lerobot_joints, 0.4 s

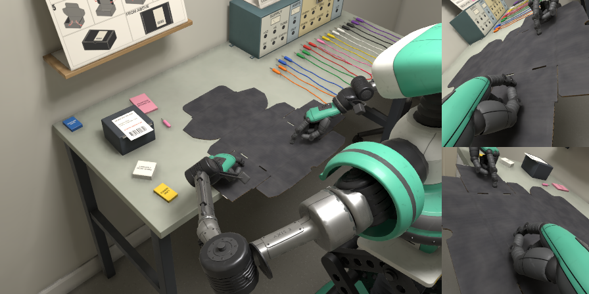R joints 36 69 -49 129 68 -41 15, 399 -108 851, -6 28 -96, 75 65 14, 0, tips 33 78 94, 28 106 123, 5 40 64, -10 37 59, -22 37 55. L joints 62 73 -71 110 111 -40 -42, 453 183 844, -1 -22 -97, -49 85 -19, 0, tips 33 -78 95, 31 -113 120, 5 -40 64, -10 -38 59, -22 -37 55. Torso joints 230. Base. Camera -211 848 1862, 53 -50 -68, -69 -73 0
{"right_j1.pos": 36.0, "right_j2.pos": 69.1, "right_j3.pos": -48.7, "right_j4.pos": 129.5, "right_j5.pos": 67.5, "right_j6.pos": -41.0, "right_j7.pos": 14.9, "right_grip.pos": 0, "right_thumb_x.pos": 33.1, "right_thumb_y.pos": 77.6, "right_thumb_z.pos": 94.4, "right_index_x.pos": 27.9, "right_index_y.pos": 106.2, "right_index_z.pos": 122.6, "right_middle_x.pos": 5.4, "right_middle_y.pos": 40.2, "right_middle_z.pos": 64.0, "right_ring_x.pos": -9.7, "right_ring_y.pos": 37.2, "right_ring_z.pos": 58.5, "right_little_x.pos": -22.3, "right_little_y.pos": 37.4, "right_little_z.pos": 54.8, "left_j1.pos": 61.6, "left_j2.pos": 73.0, "left_j3.pos": -71.5, "left_j4.pos": 110.1, "left_j5.pos": 111.2, "left_j6.pos": -40.0, "left_j7.pos": -42.0, "left_grip.pos": 0, "left_thumb_x.pos": 33.0, "left_thumb_y.pos": -77.7, "left_thumb_z.pos": 94.7, "left_index_x.pos": 30.5, "left_index_y.pos": -112.8, "left_index_z.pos": 120.3, "left_middle_x.pos": 5.4, "left_middle_y.pos": -40.0, "left_middle_z.pos": 64.1, "left_ring_x.pos": -9.8, "left_ring_y.pos": -37.5, "left_ring_z.pos": 59.1, "left_little_x.pos": -22.2, "left_little_y.pos": -37.4, "left_little_z.pos": 54.7, "t1.pos": 229.8, "forward.pos": 0.0, "left.pos": 0.0, "turn_left.pos": 0.0}

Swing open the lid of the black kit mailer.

{"right_j1.pos": 36.1, "right_j2.pos": 75.3, "right_j3.pos": -47.6, "right_j4.pos": 133.4, "right_j5.pos": 73.5, "right_j6.pos": -41.7, "right_j7.pos": 6.8, "right_grip.pos": 0, "right_thumb_x.pos": 33.2, "right_thumb_y.pos": 78.1, "right_thumb_z.pos": 94.6, "right_index_x.pos": 27.1, "right_index_y.pos": 91.9, "right_index_z.pos": 125.8, "right_middle_x.pos": 5.4, "right_middle_y.pos": 39.9, "right_middle_z.pos": 63.8, "right_ring_x.pos": -9.8, "right_ring_y.pos": 37.2, "right_ring_z.pos": 58.4, "right_little_x.pos": -21.9, "right_little_y.pos": 37.2, "right_little_z.pos": 55.2, "left_j1.pos": 60.3, "left_j2.pos": 77.5, "left_j3.pos": -68.2, "left_j4.pos": 113.0, "left_j5.pos": 116.2, "left_j6.pos": -34.4, "left_j7.pos": -42.3, "left_grip.pos": 0, "left_thumb_x.pos": 32.9, "left_thumb_y.pos": -78.2, "left_thumb_z.pos": 94.7, "left_index_x.pos": 27.8, "left_index_y.pos": -95.3, "left_index_z.pos": 125.4, "left_middle_x.pos": 5.4, "left_middle_y.pos": -39.9, "left_middle_z.pos": 63.8, "left_ring_x.pos": -9.8, "left_ring_y.pos": -37.8, "left_ring_z.pos": 58.9, "left_little_x.pos": -21.9, "left_little_y.pos": -37.3, "left_little_z.pos": 55.2, "t1.pos": 229.5, "forward.pos": 0.0, "left.pos": 0.0, "turn_left.pos": 0.0}
